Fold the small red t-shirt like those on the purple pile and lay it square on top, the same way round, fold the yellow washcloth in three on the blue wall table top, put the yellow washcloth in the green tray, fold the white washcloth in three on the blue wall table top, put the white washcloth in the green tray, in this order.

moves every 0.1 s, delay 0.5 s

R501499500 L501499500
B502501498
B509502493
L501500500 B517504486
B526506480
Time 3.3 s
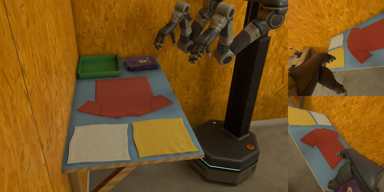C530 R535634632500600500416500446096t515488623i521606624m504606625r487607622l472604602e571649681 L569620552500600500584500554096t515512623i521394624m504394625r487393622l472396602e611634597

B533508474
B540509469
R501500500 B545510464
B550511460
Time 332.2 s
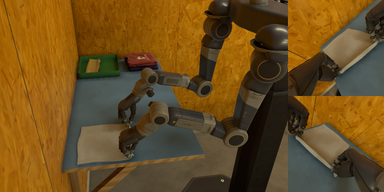C530 R484682506503599490404500471000t516539625i522553626m504554626r487547622l472549609e575657548 L489682458500599510600500495000t513459625i522448626m503448625r487453621l472451610e588657452

R518499506500499499500 L520499505500499500500
R517500506 L519500505
R515500505500499500500 L517500505
R513499504 L515500504
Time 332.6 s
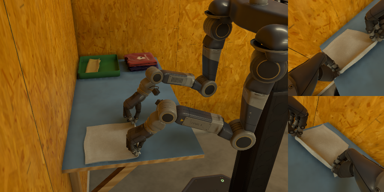C530 R491681508503599490405499470000t516539625i522553626m504554626r487547622l472549609e581658550 L498681460500599510600500496000t513459625i522448626m503448625r487453621l472451610e595658450

R508499503 L509500502
hold
hold
hold
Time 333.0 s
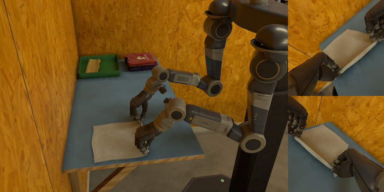C530 R498681511503599490405500468000t516539625i522553626m504554626r487547622l472549609e588658551 L505681463500599510600501497000t513459625i522448626m503448625r487453621l472451610e603658447

R497496499501500498500 L498496499500499497500
R493492498501500495500 L495492498501499495500
R489491498501500493500 L491491497501500494500
R487491498501500493500 L489491498501501492500
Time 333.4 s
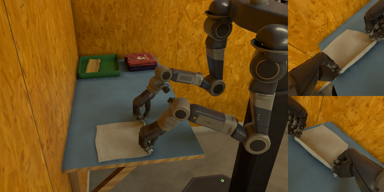C530 R500681511503599490405500468000t516539625i522553626m504554626r487547622l472549609e590658551 L507681463500599510600500497000t513459625i522448626m503448625r487453621l472451610e605658446

R487492498501500492500 L488492497501500491500
R486494497501500491500 L487493497501500491500
R485495497502500490500 L486495497501500491500
R484496498502500490500 L484496497501500490500
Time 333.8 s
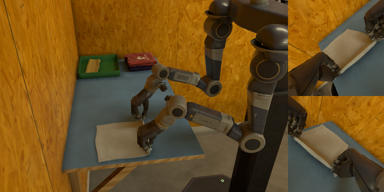C530 R496678510511599491405508468000t516539625i522553626m504554626r487547622l472549609e582658550 L504678463508599512600492497000t513459625i522448626m503448625r487453621l472451610e598658449

R483498498501500490500 L483498497501500490500
R483500498501500490500 L484499497501500490500e466486510
R484502498502500490500 L485502498502500490500
R486503498502500490500 L485504498502500490500
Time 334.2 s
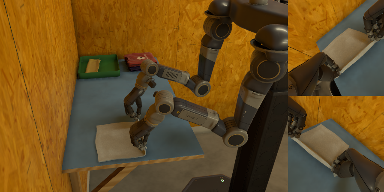C530 R491676509523597493407520469000t516539625i522553626m504553626r487547622l472549609e567656547 L499676462520597513598480497000t513459625i522448626m503448625r487453621l472451610e583655454

R487505498501500491500 L486505497501500491500
R487507498501500492500 L487507498501500492500
R488509498501500492500 L489509498501500492500
R490511499501500493500 L490510498501500493500t506466483
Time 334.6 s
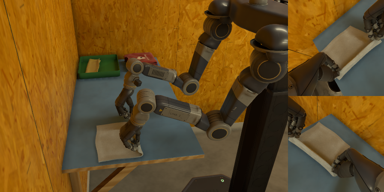C530 R483676508539592495412536469000t516540625i522553626m504553625r487547622l472549609e553650544 L492676461536592516593464496000t513459625i522448626m503448625r487453621l472451610e568650458

R491511499501500494500 L491511499501500494500
R493510499501500495500 L493510498500500495500
R497506500 L497506499i497521490
hold
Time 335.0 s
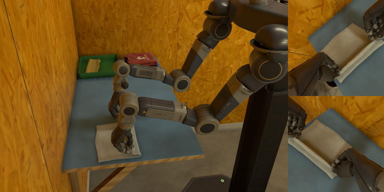C530 R478679507552585497418549470000t516540625i522554626m504553625r487547622l472549609e543644541 L486679460549586518587451495000t513459625i522448626m503448625r487453621l472451610e558643457

L502499500500500500500
hold
hold
R499499500500500501500t503534483 L499499499500500502500i496520491
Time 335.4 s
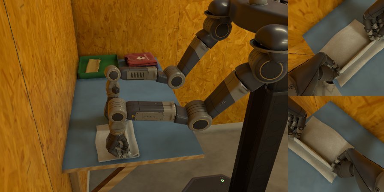C530 R475684507558581498422555471000t516540625i522554626m504553625r487547622l472549609e538640540 L483683459555581518583445495000t513458625i522448626m503448625r487453621l472451610e552639456

R497498499500500503500t502525489i498488494m500496497r500504500l500504500 L498499499500500503500t504476489i497513494m501505497r500496501l500496500
R498498500500500504500t500506496i499500497m500504499r500511501l501507500 L499499500499500504500t502496497i498500498m501496499r500489501l499491500
R499498500500500504500t499492499i499511500m500510500r500514500l499513501 L499498500499500504500t501510500i499490500m501490500r500486501l500486500
R499499500499500505500t499488500i499508499m501509501r501509499l500512500 L500498499499500504500t502512500i499487500m501490500r501491500
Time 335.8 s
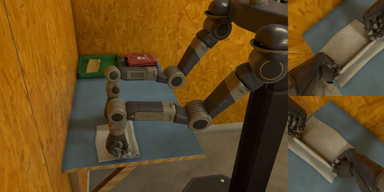C530 R475683507558582498422555471000t516540625i522554626m504553625r487547622l472549609e538640540 L483683459555582518583445495000t514458625i523448626m503447625r487453621l472451610e552639456

R500499500499500505500t499487501i499507500m500507501r500507499l501505499 L500499500499500505500t502513500i499491499r500493499l500492500
R501499500499500504500t500494500i500501499m500502500l501504499 L501499501500500505500t500505500i500497499m500498500l501496500
R501499500499500503500t500499500 L501499500500500503500i500501499
Ri500499500 Lt500498500i501500500r500501500l500502500
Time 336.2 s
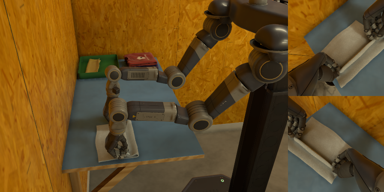C530 R473683507553585498418550471007t515538623i521561626m504560625r487559622l472560610e539641540 L481683459550585518586450495007t514463624i521441626m504440625r487441622l472440610e553640456

L501499500500500501500t500494499i500502500m500501500r500504500l500504500
Lt500499500i500501500r500499500l500499500
Lt500497500r500503500l500502500
R501499500500500501500t500495500i500505500m500505500r500505500l500505500 Lt500507501i500495500m500495500r500493500l500493500
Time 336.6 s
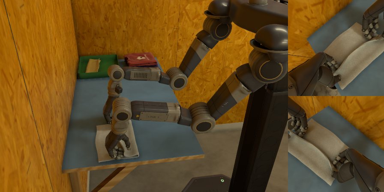C530 R473683507548588496416545470019t515529624i521563625m504564625r487564621l473565609e542643541 L481683459545588517589455496020t515471624i521436625m504436625r487437621l473434610e556642457

R501499500500500503500i500506500m500506500r500506500l500506500 L500499500500500502500t500508500i500494500m500493500r500492500l500492500
R501499499500500505500 L500499500499500505500
R499500499499500506500 L499500500499500506500m500498500
R498500499499500507500 L499500500499500507500t500501500
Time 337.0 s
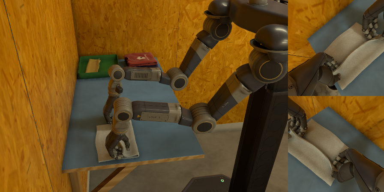C530 R473683507548588496416545470019t515530624i521563625m504564625r487564621l473566609e542643541 L481683459545588517589455496016t515468624i521437625m504437625r487438621l472436610e557643457

R497500500499500508500 L496500499499500508500
R495499499499500509500 L495500499499500509500
R493500499498500510500 L494500499499500510500
R492500498498500510500 L494501499498500510500
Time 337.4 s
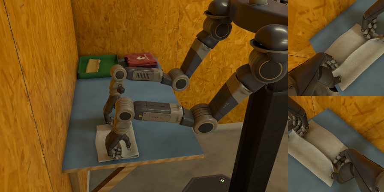C530 R472683506542591496413539470029t515525624i521569625m504569625r487570621l473571609e544645542 L480683459540590516592461496030t515475624i521431625m504431625r487430621l472428610e559644457

R492501498499500510500 L492500498498500510500
R489501498499500511500 L490501498499500510500
R487501498498500511500 L487501498499500510500
R485500497498500510500 L486500497498500510500
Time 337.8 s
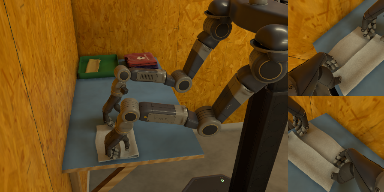C530 R468684506528596493408525469030t515525624i521569625m504570625r487570621l473571609e548648543 L477684458525596514597475497030t515476624i521431625m504431625r487430621l472428610e563647457

R482495496499500508500 L484496496499500508500
R481490496500500506500 L483492495499500506500
R481489496499500504500 L481489495499500505500
R481491496499500503500 L482490495500500504500
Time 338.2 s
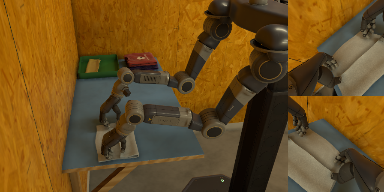C530 R463684505514599492406511468030t515525624i521569625m504570625r487570621l473571609e551650543 L472684457512598512599488497030t515476624i521431625m504431625r487430621l472428610e566649456

R483494496 L484493496
R486496497 L486496497
R492498498 L492498498
hold
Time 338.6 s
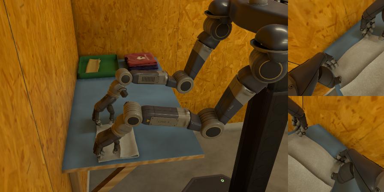C530 R453681503505599490405501468030t515525624i521569625m504570625r487570621l473571609e548647542 L462681455502599510600499497030t515476624i521431625m504431625r487430621l472428610e563647456

hold
hold
hold
hold
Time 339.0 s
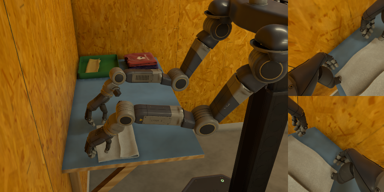C530 R447680502504599490405500468030t515525624i521569625m504570625r487570621l473571609e542644541 L457680454501599511600500497030t515476624i521431625m504431625r487430621l472428610e558644455

R501500501
hold
hold
hold
R501503500 L501504500
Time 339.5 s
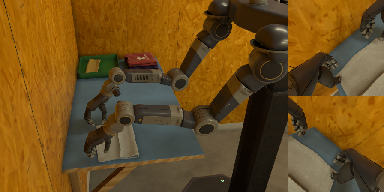C530 R447680502503599490405500468030t515525624i521569625m504570625r487570621l473571609e542644541 L457680454500599511600500497030t515476624i521431625m504431625r487430621l472428610e558644455

R501508500500500501500 L501508500500500501500
R502511500 L501511500
R502511500 L501512500
R501510500500500501500 L501511500500500501500
R501509500 L501509500
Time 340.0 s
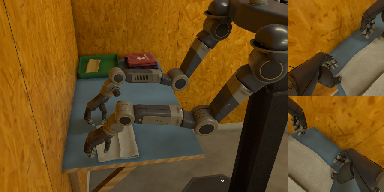C530 R447680502503599490405500468030t515525624i521569625m504570625r487570621l473571609e543644541 L457680454500599511600500497030t515476624i521431625m504431625r487430621l472428610e558644455

L501505500
hold
R501502500t501499500
hold
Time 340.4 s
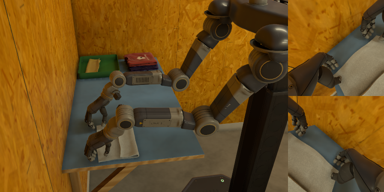C530 R447686502502599490405499468030t515525624i521569625m504570625r487570621l473571609e544645541 L457686454499599511600501497030t515476624i521431625m504431625r487430621l472428610e560645455

Rt500503500i500497500m500496500r500496500l500496500 Lt500497500i500503500m500504500r500504500l500504500
Ri500496500m500495500l500495500 Lt500496500i500504500m500505500r500505500l500505500
Ri500496500m500495500r500496500l500495500 Lm500505500r500505500l500505499
Rt500504500i500496500m500495500r500496500l500495500 Lt500496500i500504500m500505500r500505500l500506499
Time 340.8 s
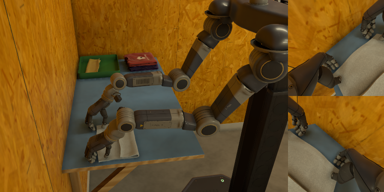C530 R447686502502599490405498468029t515525624i521569625m504570625r487570621l473571609e544645541 L457686454499599511600502497030t515476624i521431625m504431625r487430621l472428610e560645455

Ri500496500m500495500r500496500l500495500 Lt500496500i500504500m500505500r500505500l500506500
Rt500504500i500496500m500495500r500496500l500495500 Lt500496500i500504500m500505500r500505500
Rt500504500i500496500m500495500r500496500l500495500 Lt500495500i500504500m500505500r500505500l500505500
Rt500504500i500495500m500495500r500496500l500495500 Lt500495500i500504500m500505500r500505500l500506500
Rt500505500i500495500m500495500r500496500l500495500 Lt500494500i500504500m500505500r500505500l500505500
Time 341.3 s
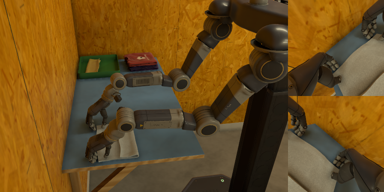C530 R448686502502599490405499468023t515527624i521565625m504564625r487566621l473566609e544645541 L457686454499599511600501497024t515474624i521435625m504436625r487435621l472434609e560645455

Rt500505500i500495500m500495500r500495500l500495500 Lt500494500i500504500m500505500r500505500l501505500
Rt500506500i500495500m500495500r500495500l500495500 Lt500493500i500504500m500505500r500505500l501506500
Rt500506500i500495500m500494500r500495500l500495500 Lt500493500i500505500m500505500r500505500l500506500
Rt500506500i500494500m500494500r500495500l500495500 Lt500492499i500505500m500506499r500505500
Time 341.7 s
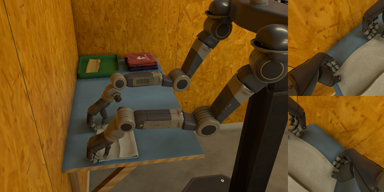C530 R448686502502599490405499468014t515530624i521560625m504558625r487560621l472559609e544645541 L457686454499599511600501497015t515471625i521440625m504443625r487442622l472441609e560645455

Ri500494499m500494499r501495500 Lt500492499i500505500m500505499r500504500
Ri500497499m500497498r501495500 Lt500497499i500506499
Rt501518494i499492497m501493496 Lt500495499m500502499
Rt503530488i499486494m501490495r500498500 Lt501482494i499508496m500505497
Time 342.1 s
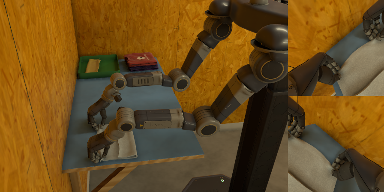C530 R448686502502599490405499468005t515534625i521554626m504553626r487554621l472553609e544645541 L457686454499599511600501497005t515466625i521444625m504448626r487448622l472448609e560645455

Rt504537482i498481491m502488494 Lt502470488i498514494m501508496
R501503501500500500500 Lt504462482i497519491m501511494
hold
Rt504534483 Li497519491
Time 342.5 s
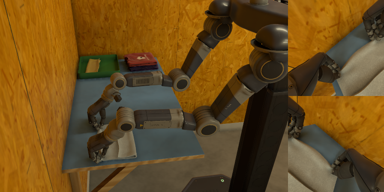C530 R447686502502599490405498468000t515535626i521551626m503550626r488548622l472549609e544645541 L456686454498599511600502497001t515465626i522448626m504451626r487453622l472451609e560645455

hold
hold
hold
hold
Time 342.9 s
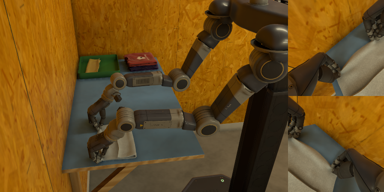C530 R447686502501599490405498468000t515538625i522550626m502547626r488547621l472549609e544645541 L457686454499599511600502497000t516463625i523448626m506451626r487453622l472451609e560645455

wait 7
R503499501500500501500 L503499501499500501500
R504494501500500502500 L504494501499500502500
R505489501499500503500 L505489501500500503500
R506485501499500504500 L506485501500500504500
R506486501500500503500 L506486501500500504500
R505489501500500503500 L505489501
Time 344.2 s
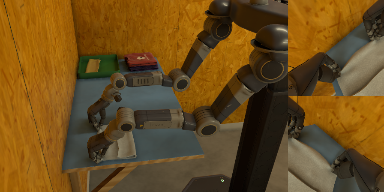C530 R448686502501599489405497468000t515538625i522550626m502547626r488547622l472549609e545646542 L457686454498599510600503497000t516463625i522448626m507451626r487453622l472451609e560646455

R503495501 L503494500499500501500
R501498500
L500499500500500500500
hold
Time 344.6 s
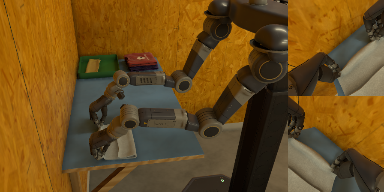C530 R449681502496599489405493468000t515539625i522550626m502547626r488547622l472549609e548648542 L458681454493599510600508497000t516463625i522448626m507451626r487453622l472451609e564648455

hold
R504496501500500502500 L504497501500500502500
R508493502499500504500 L507494502499500504500
R511492503499500506500 L510492502499500506500
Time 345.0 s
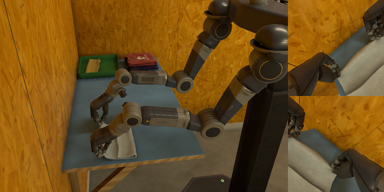C530 R450679502495599489406491468000t515539625i522550626m502547626r488547622l472549609e549648543 L459679454492599509600508497000t516463625i522448626m507451626r487453622l472451609e564648455

R512492503499500507500 L512491503499500507500
R514493502499500507500 L513493503499500507500
R515494503499500507500 L514494502499500508500
R516495503499500508500 L516495503499500508500
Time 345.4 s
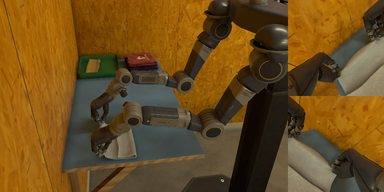C530 R452678503491599488406487468000t515539625i522550626m502547626r488547622l472549609e551649543 L460678455488599508599512497000t516463625i522448626m507451626r487453622l472451609e567649455

R517495502499500509500 L517496503499500508500
R518497502499500509500 L518497502499500509500
R518499503499500509500 L519499503499500509500
R519502503499500509500 L520502503498500509500
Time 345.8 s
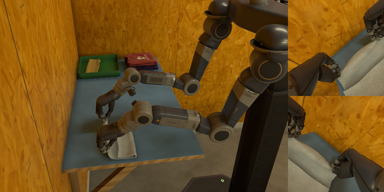C530 R456675504481597486408478469000t515539625i522550626m502547626r488547622l472549609e560653545 L465675456478597507597523497000t516463625i522448626m507451626r487453622l472451609e576653454

R520504502499500509500 L520504503498500509500
R520506502499500508500 L520506502499500508500
R520507503498500508500 L519507502499500508500
R518509503498500507500 L517509502499500507500
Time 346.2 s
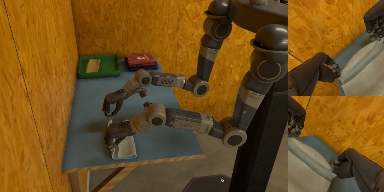C530 R464673505466593485412463469000t515539625i522550626m502547626r488547622l472549609e573657548 L473673457463593505593537497000t516462625i522448626m507451626r487453622l472451609e589657451

R516511503499500506500 L516511503499500506500
R514511502500500506500 L514511502499500506500
R512511501500500505500 L512510502500500505500
R507507501 L508506502
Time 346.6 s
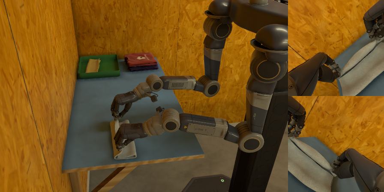C530 R472676506456588483417453470000t515539625i522550626m502547626r488547622l472549609e587658551 L480676458453588503588547496000t516462625i522448626m507451626r487453622l472451609e603658446

hold
L500500500
hold
R501499500
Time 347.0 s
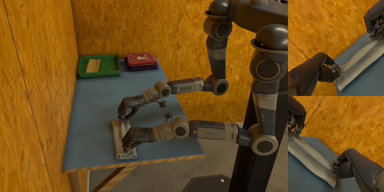C530 R478681507448584482422445471000t515539625i522550626m502548626r488547622l472549609e596657553 L486680459445584502583555495000t516462625i522447626m507451626r487453622l472451609e612657442

Rt504531485i497483492m503491495r500501500l500501500 Lt503467484i497518492m498510494r500499500
R502499500500500498500t502519492i498493496m502499497r499507501l499506501 L502499500500500498500t501479491i498509495m498503496r500494500l499495500
R502499500500500496500t500501498i499506499m500511500r500510500l499512501 L502499500500500496500t500498498i499494500m498490500r500488500l499489501
R501498500500500495500t500491500i499512500m500512500r500512500l500517501 L501499500501500495500t500508499i499490499m500486500r500486500l501488500
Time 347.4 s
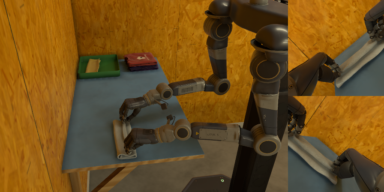C530 R478681507448584482422445471000t515539625i522550626m502548626r488547622l472549609e597657553 L486681459445584502584555495000t516462625i522447626m507451626r487453622l472451609e613657442

R501498500501500494500t500489501i499511500m501513500r501507499l501510500 L502499500501500494500t500510500i499491499m500488499l501489500
R502498500501500494500t500490501i500508500r500507500l501505499 L502498501501500494500r500494500l501494499
R502499500501500494500t500497500i500502500m500503500 L502498501501501495500t500503501i500498500m500499500l500496500
R502499501501500495500 L502499501500501495500
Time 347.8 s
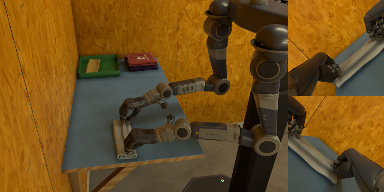C530 R478681507451585482420447471000t515540624i522554626m504552625r487553622l471555610e596657553 L487681459448585502585552495000t515461624i522445626m504447626r487447622l471446610e612657442

R502499501500500497500i500499500 L502499500500500496500l500499500
R501499500500500498500
hold
hold
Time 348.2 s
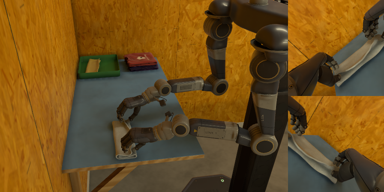C530 R479681507460590484415456470020t515530624i521564625m504564625r488563622l472566609e594657552 L488681459456590504590544495020t515470625i521436625m504436625r487436622l472435609e610657443

hold
hold
R503500501500500499500 L503499501500500498500
R504500501501500497500 L505500501501500496500
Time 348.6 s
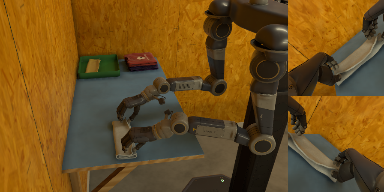C530 R479681507462591484414459470019t515530624i521564625m504564626r488564622l472566609e592658552 L488681459459591504591541496019t515470625i521436625m504437625r487436622l472434609e609657444

R505499501501500495500 L506500501501500495500
R506499500501500494500 L506500500501500494500
R507500501501500494500 L507499501501500493500
R508500501501500494500 L509499501501500492500
R508499501501500493500 L510500501501500492500
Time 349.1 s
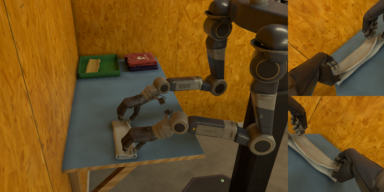C530 R480681507464592484413461470019t515530624i521564625m504564626r488564622l472566609e592658552 L489681459461592505592539496019t515470625i521436625m504437625r487436622l472434609e609657444

R509499501501500493500 L511500501501500492500
R510500502501500492500 L513500502501500491500
R512501503501500492500 L514500502501500491500
R513500504501500492500 L513500502502500491500
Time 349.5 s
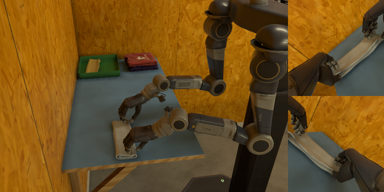C530 R483681508473595486410469469019t515530624i521564625m504564626r488564622l472566609e591658552 L492681460471596506596529496019t515470625i521436625m504437625r487436622l472434609e607658445

R513500503501500492500 L511498502502500490500
R510499500501500492500 L507490504501503492500
R508497498501500492500 L502482506500507495500
R505488496501501494500 L498485505500508497500
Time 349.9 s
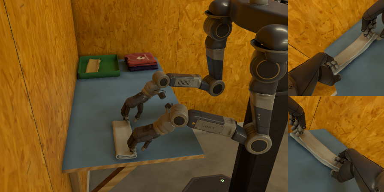C530 R488681509484598487407481469019t515530624i521564625m504564626r488564622l472566609e590658551 L498681460484598508599516497019t515470625i521436625m504437625r487436622l472434609e606658445

R502482495501502496500 L495491505502508499500
R497484494500502499500 L492495504503508500500
R493491494500503500500 L489497503502508500500
R488496493500503500500 L487498502502507500500
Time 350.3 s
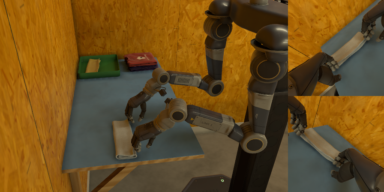C530 R493681509496599489405493469019t515530624i521564625m504564626r488564622l472566609e587658551 L501677462496599510600505492019t515470625i521436625m504437625r487436622l472434609e600658448

R485497492499503501500 L486498501502506500500e482497509
R484498492499503501500 L486498501502505501500
R486499493 L488499502502504501500
R492499496500501501500 L494499500501502500500
